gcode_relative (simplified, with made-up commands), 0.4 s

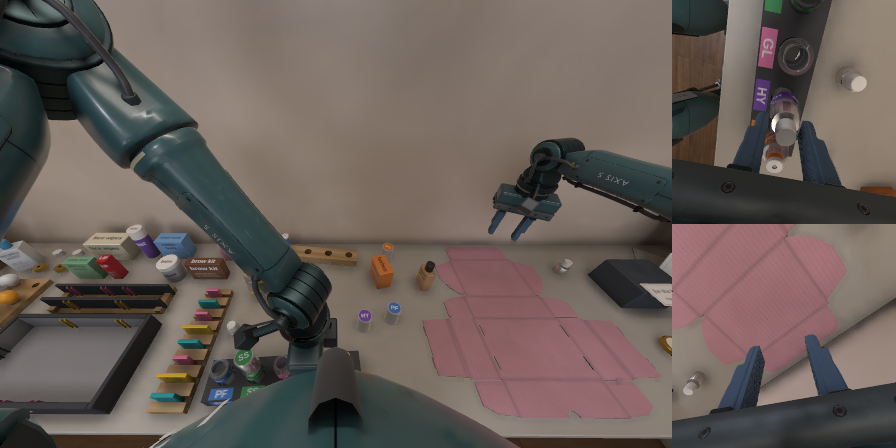R 535 -435 1008, 0 0 -100, 44 90 0, 42. L 262 42 955, 1 0 -100, 100 1 1, 30. Base. Head 0 41. Camera 113 0 1406, 75 0 -66, 0 -100 0

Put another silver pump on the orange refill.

T2 G91 G1 X8.2 Y6.5 Z42.3 A0.1 B0.0 C7.5 S30.3
